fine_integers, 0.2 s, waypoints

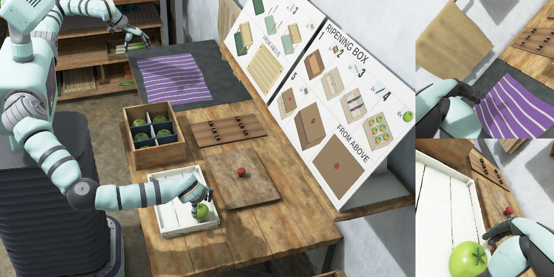R 563 -380 56, 0 0 -100, 61 79 0, 67, tips 12 0 105, 18 80 105, 3 80 105. L 396 363 257, 0 -1 -100, -100 -9 0, 81, tips 12 8 104, 18 -87 105, 3 -87 106. Base. Camera 438 -1366 1149, 12 77 -63, 99 -15 0
56314,-37987,5557,-10175,-29718,62,6740,1236,-37,10456,1767,7954,10549,308,7972,10487,39577,36329,25745,23218,-21127,137,8060,1249,755,10382,1752,-8651,10512,294,-8698,10550,0,0,0

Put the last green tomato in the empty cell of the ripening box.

56393,-37986,3747,-10195,-29744,75,6884,1243,-110,10453,1762,8013,10543,314,8054,10482,39564,36307,25755,23212,-21122,149,8060,1245,753,10382,1746,-8655,10527,299,-8712,10549,7,20,-4
